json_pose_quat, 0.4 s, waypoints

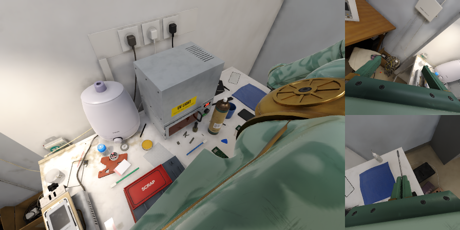R 79 -783 157, -25 -59 -77, -93 37 1, 3. L 239 457 247, 91 -6 -41, 10 -93 36, 110. Base. Head -46 51. Camera 105 -55 655, 43 -45 -78, -72 -69 0
{"right": {"position": [0.079, -0.783, 0.157], "rotation": [0.286, 0.527, -0.778, 0.188], "gripper": 0.003}, "left": {"position": [0.239, 0.457, 0.247], "rotation": [0.126, 0.827, 0.141, 0.529], "gripper": 0.110}, "base": [0.000, 0.000, 0.000], "head": [-0.807, 0.896]}

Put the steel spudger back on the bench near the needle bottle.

{"right": {"position": [0.074, -0.820, 0.077], "rotation": [0.288, 0.519, -0.784, 0.183], "gripper": 0.000}, "head": [-0.806, 0.896]}
